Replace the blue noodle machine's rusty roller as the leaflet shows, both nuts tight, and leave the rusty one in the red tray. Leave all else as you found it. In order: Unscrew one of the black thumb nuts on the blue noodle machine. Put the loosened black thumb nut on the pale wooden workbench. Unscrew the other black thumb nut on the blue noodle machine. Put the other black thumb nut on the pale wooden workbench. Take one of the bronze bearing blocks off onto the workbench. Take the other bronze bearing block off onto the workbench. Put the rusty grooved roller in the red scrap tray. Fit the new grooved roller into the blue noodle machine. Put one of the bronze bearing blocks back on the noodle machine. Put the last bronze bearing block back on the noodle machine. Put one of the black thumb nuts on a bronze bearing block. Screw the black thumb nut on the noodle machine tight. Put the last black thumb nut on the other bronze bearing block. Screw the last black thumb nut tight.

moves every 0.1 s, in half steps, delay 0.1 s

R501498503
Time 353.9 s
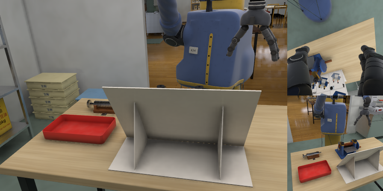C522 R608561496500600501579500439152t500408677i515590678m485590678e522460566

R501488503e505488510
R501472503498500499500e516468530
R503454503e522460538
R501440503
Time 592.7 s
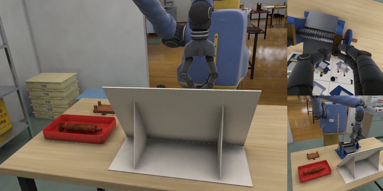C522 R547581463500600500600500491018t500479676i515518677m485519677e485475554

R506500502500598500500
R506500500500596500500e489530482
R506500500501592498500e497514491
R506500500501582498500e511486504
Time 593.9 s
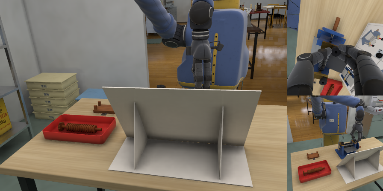C522 R548581464500600500506500400018t500479675i515518677m485520677e487472555

R503498499500546500500
R502498501500536500500
R500500500500532500500
R497500501500530500500t500525489i500485494m500478492
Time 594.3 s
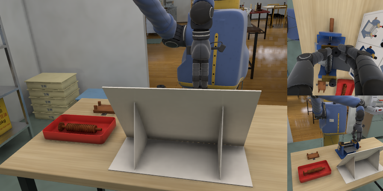C522 R549581464500600500476500403018t500479675i515517677m485522678e486475554

R497498501500530500500
R497500501500530500500e470556474
R495500503500520500500i500489495m500476491e467564471
hold
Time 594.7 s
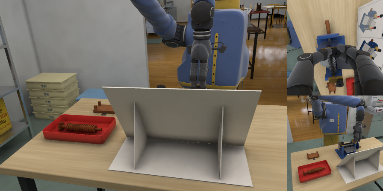C522 R549581463500600500457500410016t500480675i515514676m485524678e482481551

R494500505
hold
Rt500520491i500491496m500478492
Rt500509497i500496499m500490498
Rt500499500i500501500m500500501
Rt500498500i500502500m500502500
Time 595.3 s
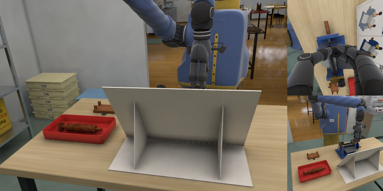C522 R549581463501600500454500411018t500479676i515515677m485524678e481484550

Rt500497500i500503500m500503500
Rt500497500i500504500m500503500
Rt500489500i500516500m500509499
Rt500488500i500517500m500506499
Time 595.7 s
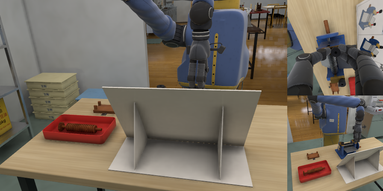C522 R548581464501600500453500412027t500475676i515520677m485528679e480484550

Rt500492501i500515501m500503500
Rt500498501i500505501
R504496501i500499500
R504484501i500497500e510488503
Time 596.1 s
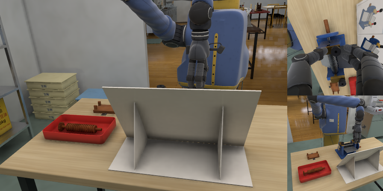C522 R548581464501600500453500412046t500466677i515535678m485533678e480484550

R502468501e521466513
R499448502499494502500e531440528
R497436503500486500500e542422540
R486434506500466500500e541418550
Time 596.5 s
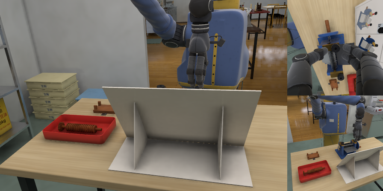C522 R548573464500600500456500410044t500466677i515532678m485533678e484476554

R474440509499446502500e527436548
R468446509500436500500e514454542
R464446510500426500500e514456542
R459440510499418502500e519454546
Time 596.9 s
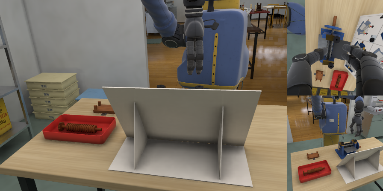C522 R543562465500600500490500401044t500466677i515532678m485533678e491461565

R460438513499418502500e522454544
R465442512500424500500e525458541
R470452509500438500500e516474528
R479468506499456502500e508488513
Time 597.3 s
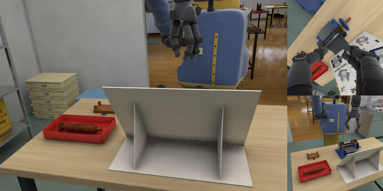C522 R532548468501600500554499416044t500466677i515532678m485533678e495450576

R489482503499474502500
hold
hold
hold
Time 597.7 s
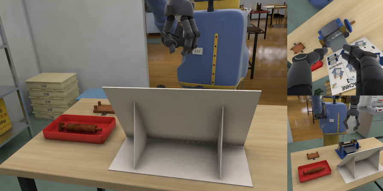C522 R530545468501600500567499426044t500466677i515532678m485533678e496448579

hold
hold
hold
hold
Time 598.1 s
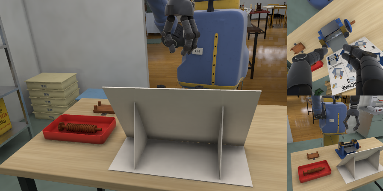C522 R530545468500600500567499426044t500466677i515532678m485533678e496448579

hold
hold
hold
hold
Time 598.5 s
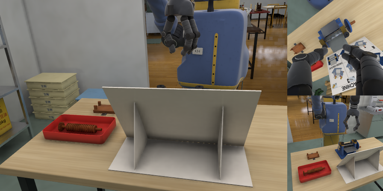C522 R530545468500600500567500425044t500466677i515532678m485533678e496448579

done
